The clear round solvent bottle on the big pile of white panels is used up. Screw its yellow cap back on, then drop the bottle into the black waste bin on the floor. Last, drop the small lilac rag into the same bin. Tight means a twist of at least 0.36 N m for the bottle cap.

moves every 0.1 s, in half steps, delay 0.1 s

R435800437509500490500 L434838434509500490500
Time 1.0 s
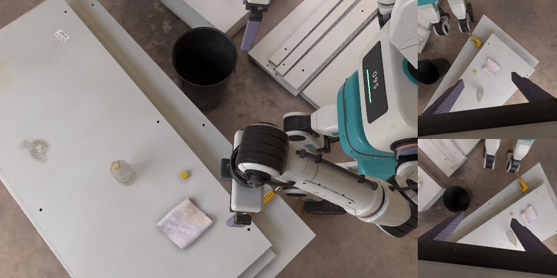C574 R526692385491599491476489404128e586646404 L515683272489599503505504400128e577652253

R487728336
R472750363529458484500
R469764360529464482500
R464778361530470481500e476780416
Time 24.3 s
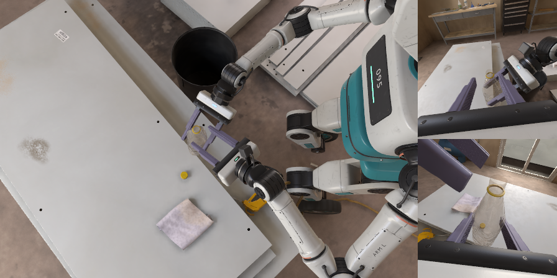C574 R496773324453557433418500557067e583737420 L504743321438550560570499572060e591727225

R500500500 L483618452486486482500
L482626456486484482500
L483626459487486484500e504524517
L485626461489486487500e503524519
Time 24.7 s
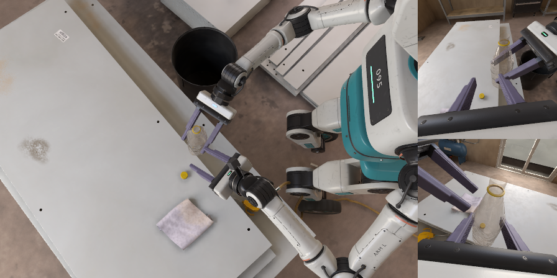C574 R496773324453557433418500557067e583737420 L501768311440564548561498579060e594730225

L486624464489486487500
L486636464485486486500
L478614482490490491500
L471600499495494495500
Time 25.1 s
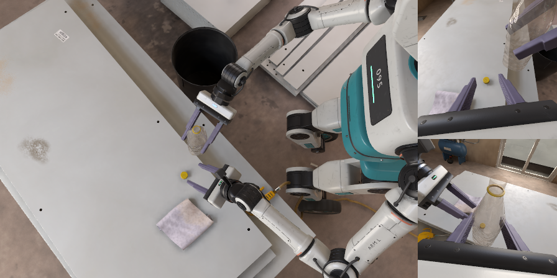C574 R496773324453557433418500557067e583737420 L497795303443573537554499584060e595736231

L469578509498496500500
L474554514
L483530512
L493512504
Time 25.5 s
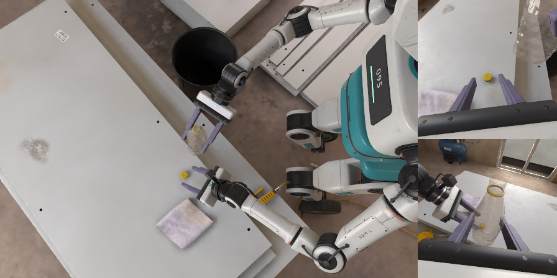C574 R496773324453557433418500557067e583737420 L491810305443574535552500585060e591741240

hold
hold
hold
L490510506500500500488
L483522510
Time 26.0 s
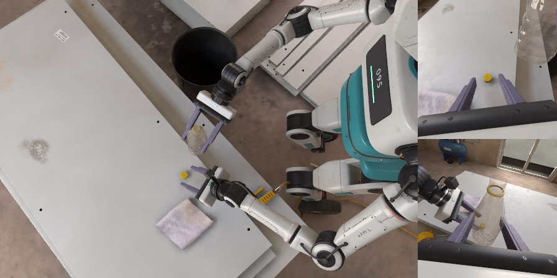C574 R496773324453557433418500557067e583737420 L491812305442574535552500585060e591742242

L481528512
L481526512
L481522512
L485518509
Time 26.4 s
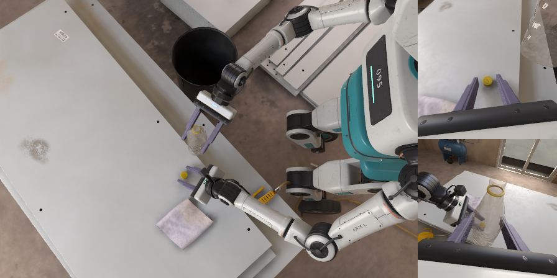C574 R496773324453557433418500557067e583737420 L486817308443574535552500585048e587743248

L491510504
hold
hold
L500500500498500500460
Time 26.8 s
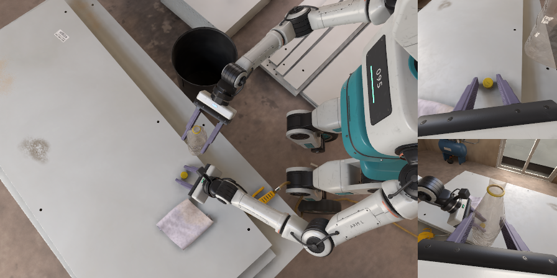C574 R496773324453557433418500557067e583737420 L485819309443574535552500585048e585743251

L500500500498500500460
L500500500500500500460
L500500500
L500500500500500500460
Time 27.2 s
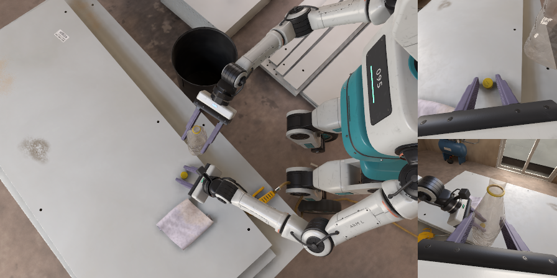C574 R496773324453557433418500557067e583737420 L485819309443574535552500585034e585743251

L500500500500500500474
hold
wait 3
L502478499
L507450498
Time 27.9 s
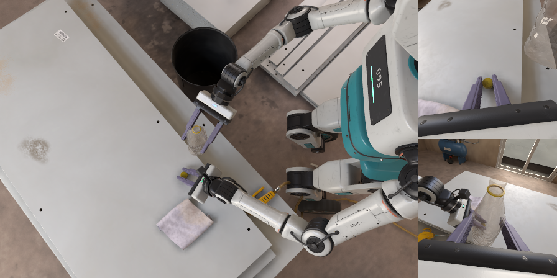C574 R496773324453557433418500557067e583737420 L485819309443574535552500585026e585743251

L509420498502502500500
L510400500502504500500
L511382505503506503500e498464448
L514372510505510505500
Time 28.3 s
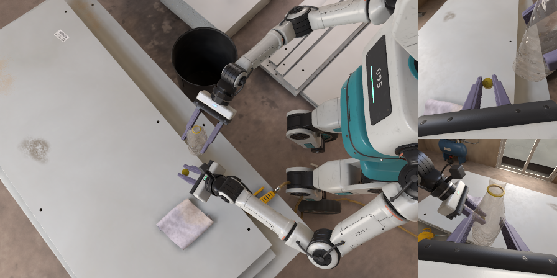C574 R496773324453557433418500557067e583737420 L487800309442573536553500585026e587740243

L516370512507512506500
L515368514506512508500
L515368514506514508500
L517368515508514508500
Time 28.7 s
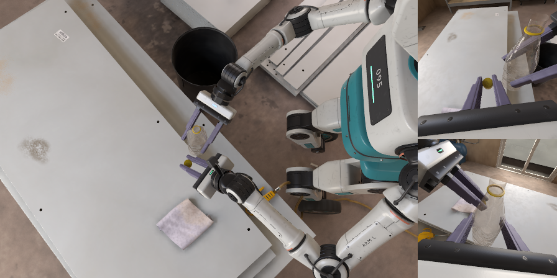C574 R496773324453557433418500557067e583737420 L490772311442569544560500580026e586732233

L518368517510514509500
L520370519510516511500
L521384524508516510500
L521406532508514510500
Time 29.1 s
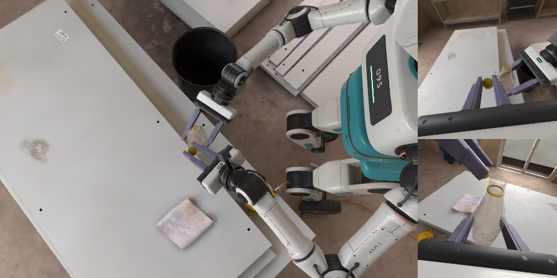C574 R496773324453557433418500557067e583737420 L495744315442561554568500573026e585723227

L515448547506510508500
L510488558
L506508557
L503512546
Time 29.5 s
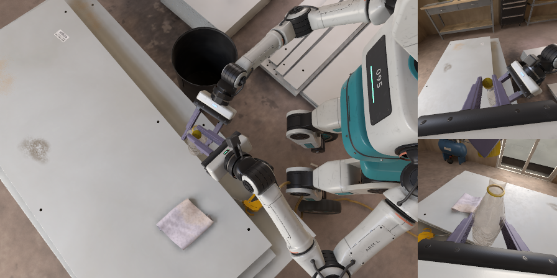C574 R496773324453557433418500557067e583737420 L498735325443557559572500569026e581722230

L502508525
hold
hold
L500500500
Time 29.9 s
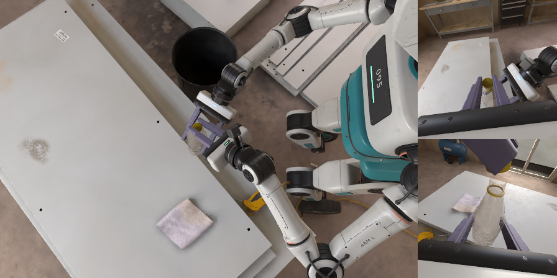C574 R496773324453557433418500557067e583737420 L498736330443557559572500569026e579724234

hold
L500508502
L501514502
L499512504
L497506503
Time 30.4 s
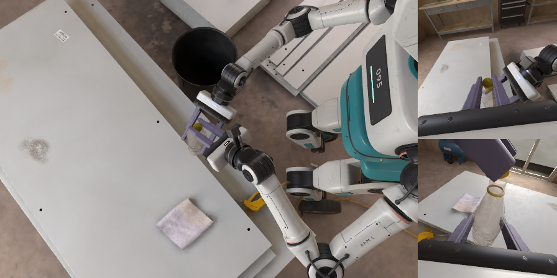C574 R496773324453557433418500557067e583737420 L498738330443557559572500569026e579725234

L495504503
L495502503
L497502503
L497502503498500500500
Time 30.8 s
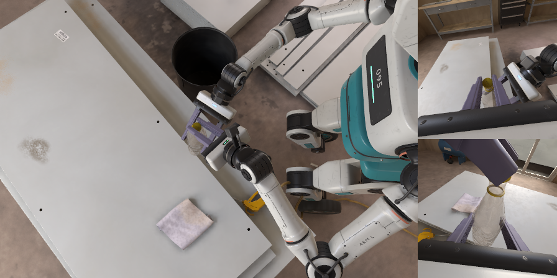C574 R496773324453557433418500557067e583737420 L497739331443557559572500569026e579726235

L497504503495500495500
L498504501492500492500
L498506501486500488500
L500508502483498485500
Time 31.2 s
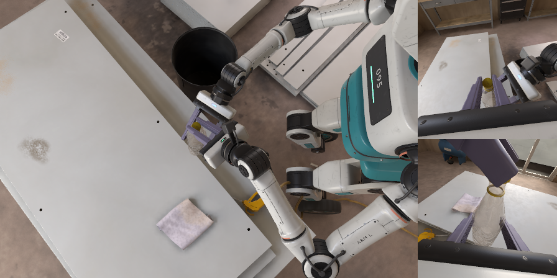C574 R496774324454558433418501557067e583737420 L497739331446562557572500569026e577724236

L500510500483498484500
L500510500487500486500
L500508500492500492500
L500506500
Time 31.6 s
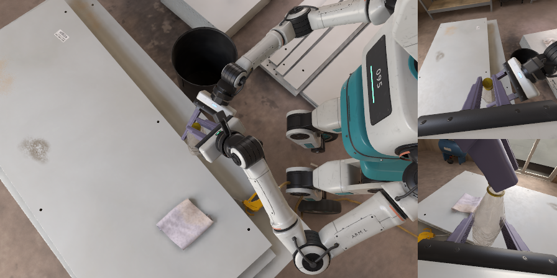C574 R496773324453557433418500557067e583737420 L497741331453574549572500569026e570720242

hold
hold
hold
L500500500500500500524
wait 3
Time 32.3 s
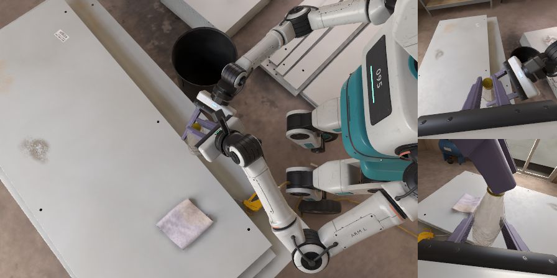C574 R496773324453557433418500557067e583737420 L497742331454575548572500570026e569720242

hold
hold
L498500500501494494500
L499500498505480481500
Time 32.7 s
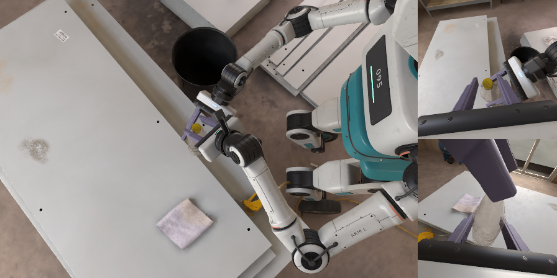C574 R496773324453557433418500557067e583737420 L497742331454574548572500570050e569720242

L500500498506464467500
L501502496507450456500
L501502496505442454500
L501502496503438453500
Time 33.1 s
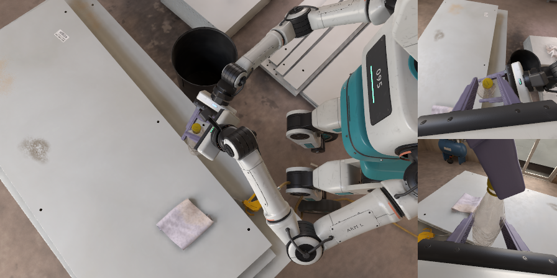C574 R496773324453557433418500557067e583737420 L497742331460582541550483585050e565718249

L501502496501436455500
L503502497498434458500
L505502497495432462500
L505504497492432465500e477464552
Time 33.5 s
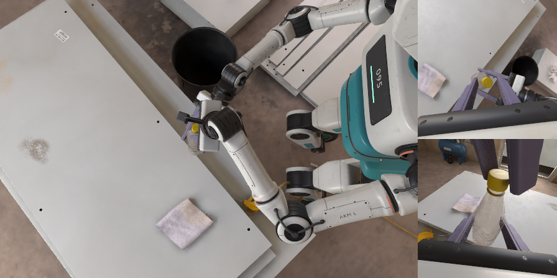C574 R496773324453557433418500557067e583737420 L497743330475593526498473596050e558713261

L504504499492430467500e476452546
L504502499489428470500e478438540
L504502501486428474500e482434541
L502502499485426478500e486444548
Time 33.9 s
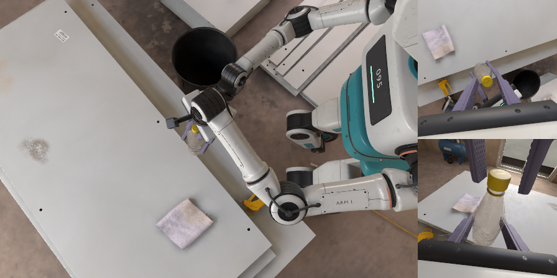C574 R496773324453557433418500557067e583737420 L498744329490599510444486581050e553703271

L502502499489420485500
L500500500496414493500
L500500500500420500500e498492501
L500500502500434500500
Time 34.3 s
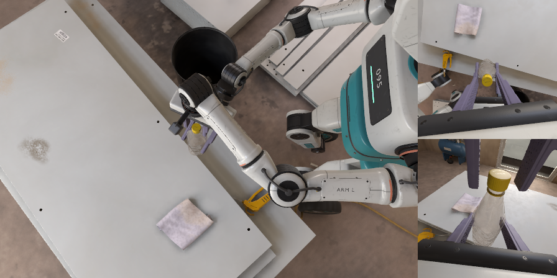C574 R496773324453557433418500557067e583737420 L499744329500600500406500535050e551696279

L500500500500458500460
L500500500500482500460
L500500500500496500460
L500500500
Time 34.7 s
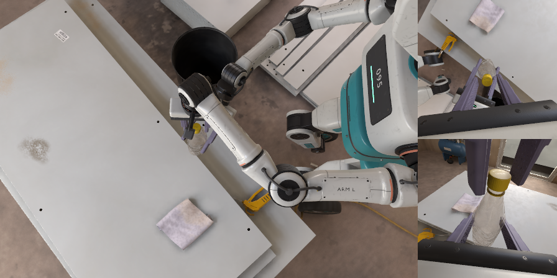C574 R496773324453557433418500557067e583737420 L499744329500600500400500502050e551695279

L500500500500500500469
hold
hold
hold
L500502500500532500500
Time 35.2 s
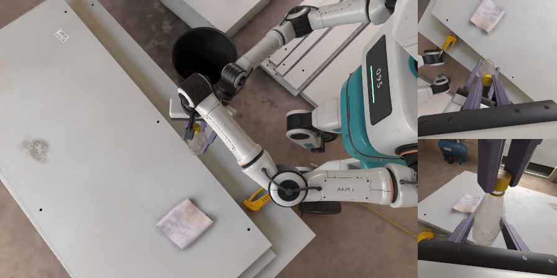C574 R496773324453557433418500557067e583737420 L499744329500600500400500502026e551695279

L500502500500566500500
L500500500500588500500
L500500500501602502500
L498500500501608502500
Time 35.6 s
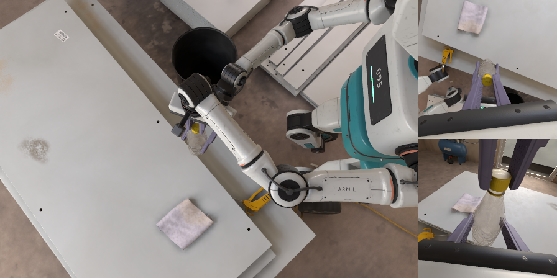C574 R496773324453557433418500557067e583737420 L499744329501600500409501542026e551694279

L498502500500610500500
L498502501500610500500
L500502502500610502500
L500500500500610502500
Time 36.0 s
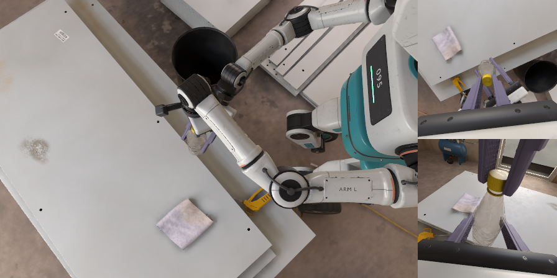C574 R495774324453557433418501557067e583737420 L499744329501600500469500595026e551692278

L498500500501610502500
L498502501501610502500
L498502501500610502500
L498502501500612502500
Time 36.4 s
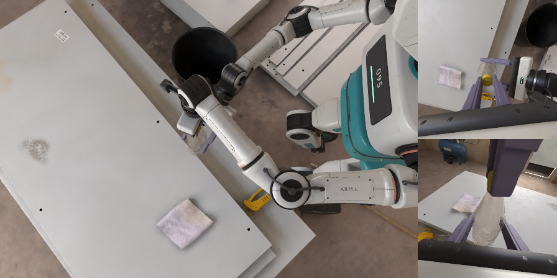C574 R495773324453557433418500557067e583737420 L499744329501600500549499587026e551690277

L498500501501612502500
L498500500501610502500
L498500501501610502500
L498502501501610502500
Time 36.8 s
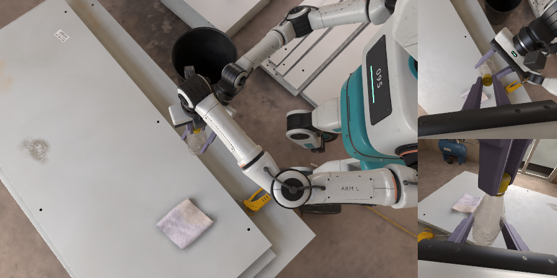C574 R495773324453557433418500557067e583737420 L499744329501600500598499522026e551689277

L500502502501610502500
L500502502501610502500
L500500502502610500500
L498500501502610500500
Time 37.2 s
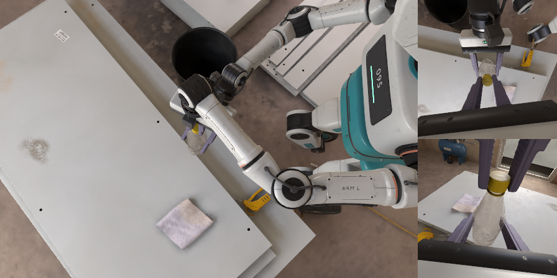C574 R496774324453557433418500557067e583737420 L499745329501600499582499443026e551688276

L498500501502610500500
L500502502502600500500
L500502502502586500500
L500502502502572500500
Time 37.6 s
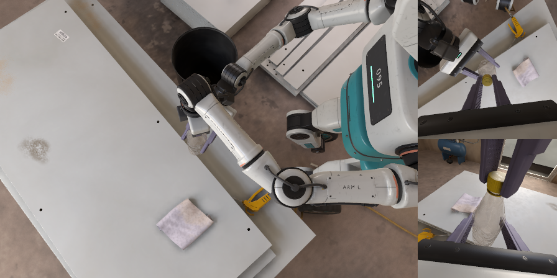C574 R495773324453557433419500558067e583737420 L499745329501600499517499402026e551686277

L501500502502558500500
L502500500500542500500
R502500499502496500490 L500500500500530500500
R502500499502496500490 L500502500500520500500
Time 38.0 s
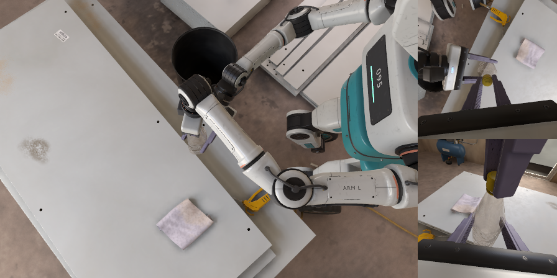C574 R495773324452557433419501559066e583738420 L499745329500600500477500403027e551686276

R502500499502494500490
L500500500
hold
hold
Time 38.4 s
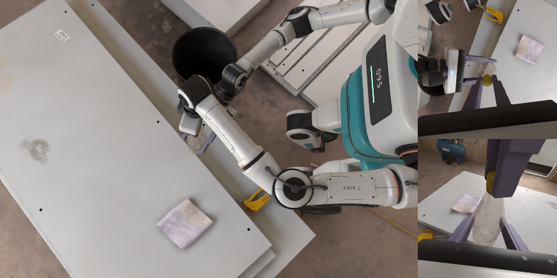C574 R495773324452557433419501559065e583738420 L499745329500600500470500404026e551686276

hold
hold
L500500500500504500534
hold
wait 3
